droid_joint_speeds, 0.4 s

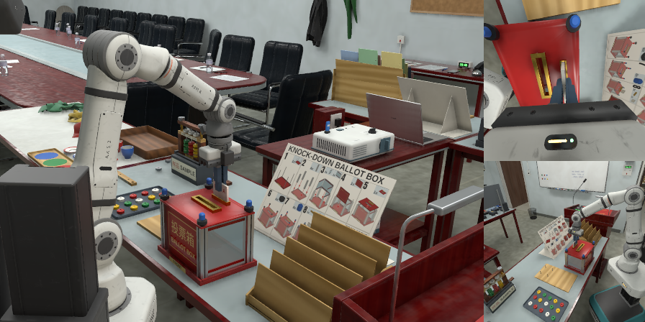R joints 39 8 116 0 55 -77, 393 -270 215, 3 -2 -100, 61 -79 3, 5. Torso joints 447. Base. Camera -964 -350 755, 95 1 -32, 2 -100 2

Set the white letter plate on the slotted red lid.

[-0.01, 0.04, -0.04, -0.01, 0.06, 0.01, 1.00, 0.000, 0.000, 0.000, 0.000]
